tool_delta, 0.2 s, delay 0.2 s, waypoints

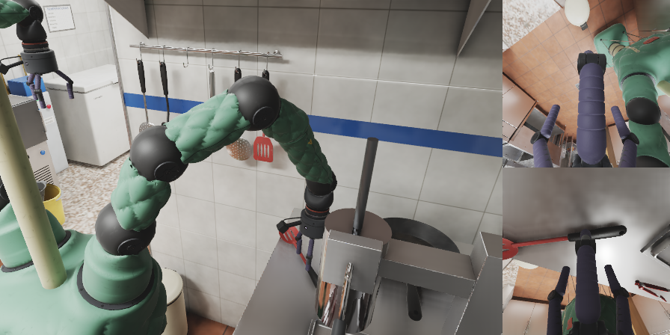R 169 689 756, -5 100 -8, 68 -3 -74, 72. L -593 307 1000, 0 100 0, 93 0 -36, 102. Camera 762, 0 47 89, 100 0 0

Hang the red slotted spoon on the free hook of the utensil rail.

R502500512 L500500501
